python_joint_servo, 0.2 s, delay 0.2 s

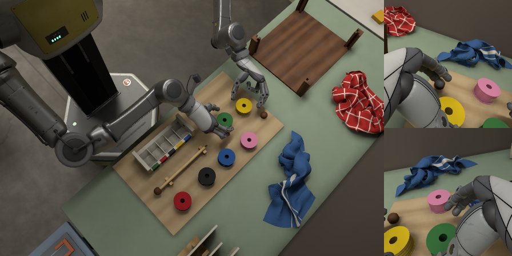R joints 58 12 -80 93 4 -71 139, 629 207 66, 24 64 -73, 94 -35 0, 74, tips 11 6 134, 26 95 135, 6 96 135, -11 44 71. L joints 21 71 -52 111 -1 -27 138, 637 318 70, 38 -66 -65, -87 -50 0, 77, tips 11 -5 134, 26 -98 135, 7 -97 135, -11 -43 72. Torso joints 755. Base. Camera 849 -164 1093, -25 24 -94, 69 72 0
right.servo_j([1.017, 0.213, -1.402, 1.617, 0.065, -1.232, 2.431])
right.gripper.move(0.074)
right.move_thumb(0.011, 0.006, 0.134)
right.move_index(0.026, 0.095, 0.135)
right.move_middle(0.006, 0.096, 0.135)
right.move_ring(-0.011, 0.044, 0.071)
left.servo_j([0.359, 1.246, -0.900, 1.938, -0.019, -0.467, 2.410])
left.gripper.move(0.077)
left.move_thumb(0.011, -0.005, 0.134)
left.move_index(0.026, -0.098, 0.135)
left.move_middle(0.007, -0.097, 0.135)
left.move_ring(-0.011, -0.043, 0.072)
torso.move(0.755)
base.move(0.000, 0.000, 0.000)

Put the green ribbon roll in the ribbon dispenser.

right.servo_j([0.984, 0.193, -1.437, 1.549, 0.018, -1.177, 2.462])
right.gripper.move(0.060)
right.move_thumb(0.012, 0.011, 0.134)
right.move_index(0.026, 0.087, 0.135)
right.move_middle(0.006, 0.087, 0.135)
right.move_ring(-0.010, 0.043, 0.071)
left.servo_j([0.362, 1.250, -0.901, 1.942, -0.015, -0.469, 2.410])
left.move_thumb(0.011, -0.004, 0.134)
left.move_index(0.026, -0.098, 0.136)
left.move_ring(-0.011, -0.044, 0.071)
torso.move(0.753)
